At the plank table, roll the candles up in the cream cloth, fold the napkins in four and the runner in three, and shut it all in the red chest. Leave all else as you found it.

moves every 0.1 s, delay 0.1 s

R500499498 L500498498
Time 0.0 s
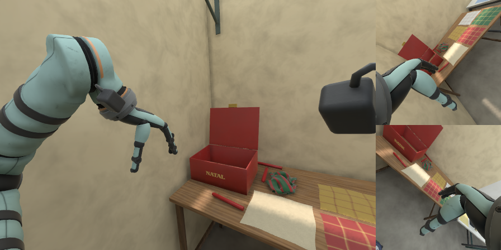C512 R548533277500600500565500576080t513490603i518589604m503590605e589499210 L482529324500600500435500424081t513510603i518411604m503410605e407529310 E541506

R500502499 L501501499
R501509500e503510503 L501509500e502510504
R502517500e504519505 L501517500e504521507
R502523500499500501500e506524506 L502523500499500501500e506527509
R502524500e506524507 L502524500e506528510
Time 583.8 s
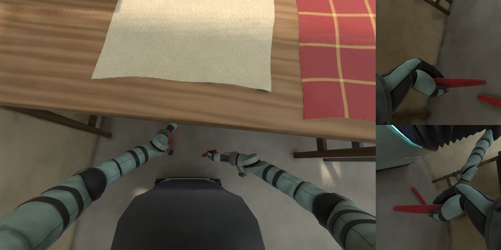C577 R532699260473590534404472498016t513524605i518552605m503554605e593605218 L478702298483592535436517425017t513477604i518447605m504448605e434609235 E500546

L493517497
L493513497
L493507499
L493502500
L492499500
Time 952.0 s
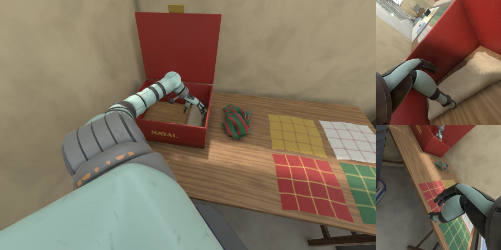C550 R621616241500600500476500597026t512520605i518559605m503559605e603572150 L505638395500600501401500512081t513509604i518413605m503413606e440586342 E554549

L498455498
L498457498
L498466498
L498476498
L499487499
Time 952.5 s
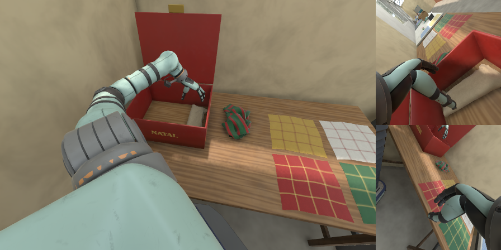C550 R621616241500600500476500597026t512520605i518559605m503559605e603572150 L504617395500600501401500512081t513509604i518413605m503413606e434576344 E554549

hold
hold
R496502502500504500500t500498500i500502500m500502500 L508497489500499500500t500495501i500505501m500502500
R493506505500508500500t500493500i500507500m500506500 L517495477500496500500t500489501i500511501m500508500
R491508507500511500500 L523494469500494500500t500486501i500514501m500511500
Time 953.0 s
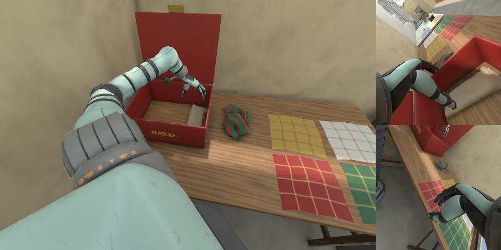C550 R620617241500600500480500598028t512519605i518560605m503560605e603573150 L506615391500600500401500511079t513506604i518415605m503414605e433575344 E554549

R489509509500513500500 L528494464500494500500t500489500i500511500m500511500
R489510510500514500500 L529495463500494500500t500491500i500510500m500512500
R489511511501514500500 L530494463499494499500t500491500i500505500m500512500
R488511511501513500500 L530496462499493499500t500496500i500504500m500505500
R488510510500513500500 L529499462500493499500t500497500i500504500m500505500
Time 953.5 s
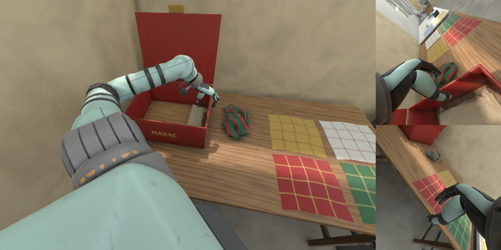C550 R614623248500600500506500600039t512513605i518566605m503565605e602578153 L522613372499600500400499498046t513490605i518431606m503432606e433574345 E554549

R488510509500513499500 L528503462500493499500t500501500i500501500m500501500e513510503
R488510510500513499500 L527507461499492499500t500494499i500505499m500504499e517517502
R488510511500514500500 L526512462499490499500t500499500i500501500m500501500e520522500
R488511511501514500500 L524516463500490500500t500496499i500504499m500502499e522527497
R488511510501514500500 L523518463500490500500t500501500i500499500m500499500e524531493
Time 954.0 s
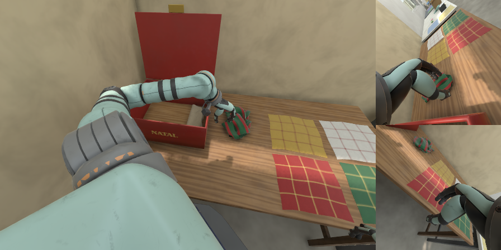C550 R608630254500600500531500595040t512513605i518566605m503565605e599589159 L537618351499600500402499481039t513486605i518435605m503435605e443583345 E554549

R488510510500514500500 L522519463500490499500e526533489
R488510510500513500500 L522519463500491499500t500501500m500499500e528534486
R488510510500513499500 L522519463500491500500
R488510510500513499500 L522519463500490500500
R489510511500514500500 L523519463500490499500
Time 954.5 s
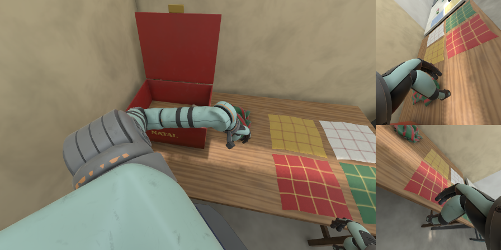C550 R601636260500600500555500584040t512513605i518566605m503565605e592601167 L550629331499600500407499463039t513487604i518435605m503434605e459602337 E554549

R488510511500514500500 L523519463500490499500
R488510510500513500500 L522520464500491500500
R488510510500513499500 L522520463500491500500
R488510510500513499500 L521518464501491500500
R490508508500510500500 L516514472501492500500
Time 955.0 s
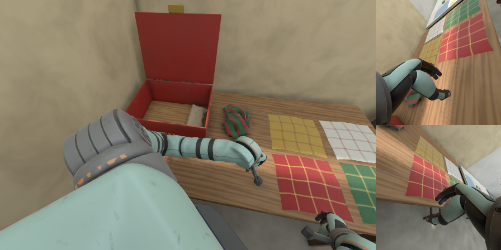C550 R595643267500600500575500566040t512513605i518566605m503565605e582611178 L563641311500600499416499446039t513487604i518435605m503434605e476616319 E554549

R493505505500507500500 L511509481500495499500
R496502503 L505504490
hold
L499499500500500500500
hold
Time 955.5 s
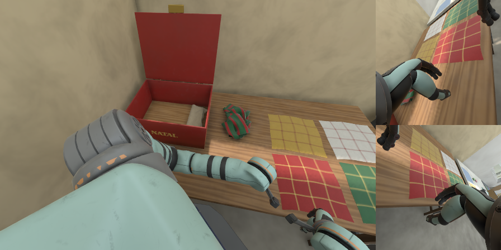C550 R593645269500600500580500559040t512513605i518566605m503565605e579614181 L567645304500600500419500441039t513487604i518435605m503434605e479618314 E554549

hold
hold
R500499499
R500499498
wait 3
E492500
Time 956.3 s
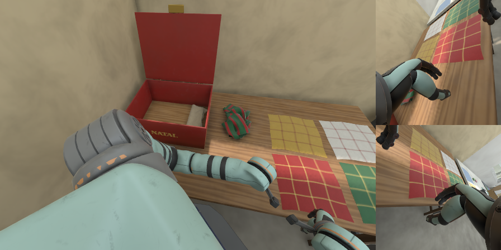C550 R593645268500600500580500560040t512513605i518566605m503565605e580613181 L567645304500600500419500441039t513487604i518435605m503434605e479618314 E554549

E470501
E438503
E405505
E380507
E368507
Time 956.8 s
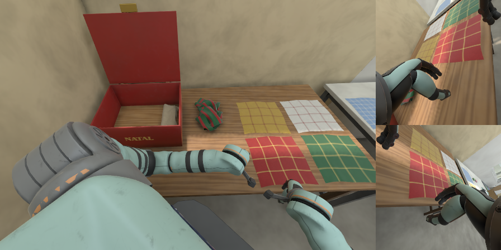C551 R574645299500600500554500584040t512513605i518566605m503565605e592613212 L537645323500600500445500416039t513487604i518435605m503434605e452618301 E534550

E370507
E387506
E417504
hold
hold
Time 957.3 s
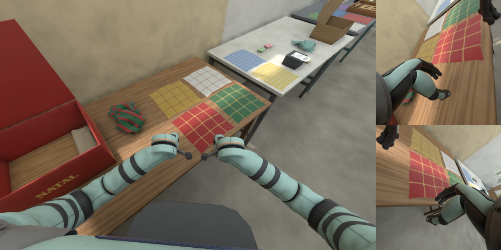C553 R526644329500600500501500600040t512513605i518566605m503565605e588612265 L482644329500600500498500400039t513487604i518435605m503434605e422617265 E501551

hold
hold
hold
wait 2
B500499501
B502494506
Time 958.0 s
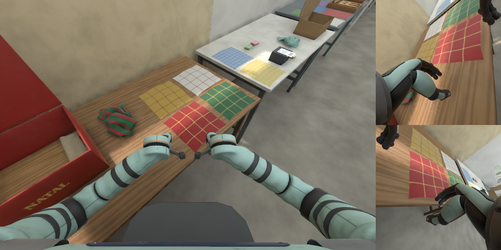C554 R524644329500600500498500600040t512513605i518566605m503565605e588612267 L480644329500600500501500400039t513487604i518435605m503434605e421617263 E500551

B506487514
B510479523
B513470532
B516463540
B520457547
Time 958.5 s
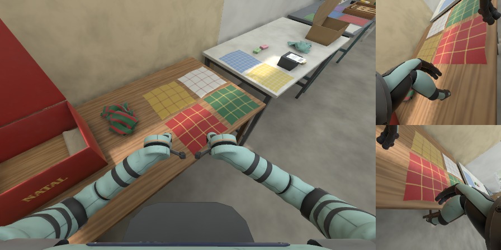C553 R525644329500600500499500600040t512513605i518566605m503565605e589612267 L481644329500600500501500400039t513487604i518435605m503434605e422617264 E500551

B523451552
B525446558
B526443562
B528441564
B529440566
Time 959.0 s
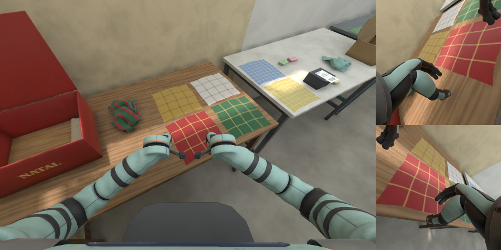C553 R524644330500600500498500600040t512513605i518566605m503565605e587612268 L480644329500600500501500400039t513487604i518435605m503434605e421617264 E500551

B529439567
B529440566
B528442563
B526445560
B524449555
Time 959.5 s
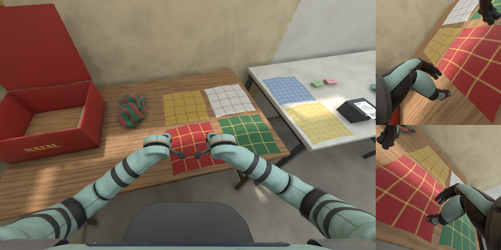C554 R524644329500600500498500600040t512513605i518566605m503565605e586612267 L480644329500600500501500400039t513487604i518435605m503434605e420617263 E500551

B521454549
B518460543
B515467536
B511474528
B508482519
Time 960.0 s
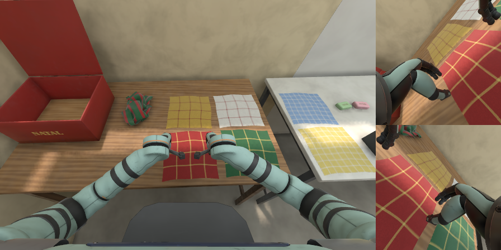C554 R523644329500600500498500600040t512513605i518566605m503565605e586612266 L479644328500600500501500400039t513487604i518435605m503434605e419617262 E500551

B504491509
hold
hold
hold
hold
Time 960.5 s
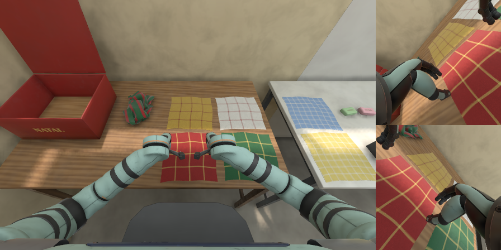C553 R524644329500600500498500600040t512513605i518566605m503565605e588612267 L480644329500600500501500400039t513487604i518435605m503434605e422617263 E500551

hold
hold
hold
hold
hold
